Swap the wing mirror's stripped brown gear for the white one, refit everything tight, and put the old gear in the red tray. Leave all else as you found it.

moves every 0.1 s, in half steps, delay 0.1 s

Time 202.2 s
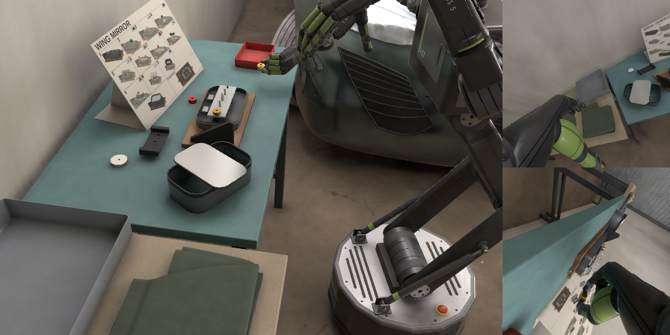C539 R510725661405519525478517404010t515529624i515564625m507544566r490542558l478541553e614666703 L538612467501600500600499509096t515512623i521394624m504394625r487393622l472396602e604622452

R495494504533482501500
R497494503535482500500
R495494504535482500500
R495494504533482501500
R496494506533482501500
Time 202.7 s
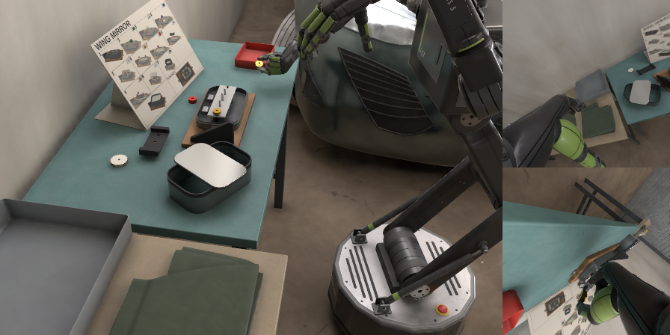C539 R508724662402513514494547412010t515529624i515564625m507544566r490542558l478541553e614663704 L538611467501600500600499509096t515512623i521394624m504394625r487393622l472396602e604622452

R496494506533482501500
R495494504532482499500
R495494502532482499500
R493494505535482500500
R493496505535482500500
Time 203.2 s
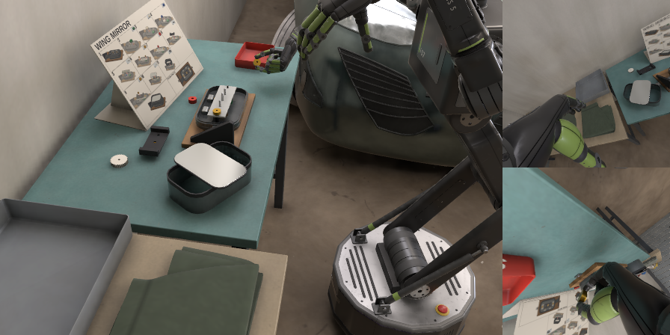C539 R506723663401511501507572431010t515529624i515564625m507544566r490542558l478541553e613663704 L538611467501600500600499509096t515512623i521394624m504394625r487393622l472396602e604622452

R495494504533484501500
R495496504533484501500
R493496503535484500500
R493496503534484498500
R495496504534484498500
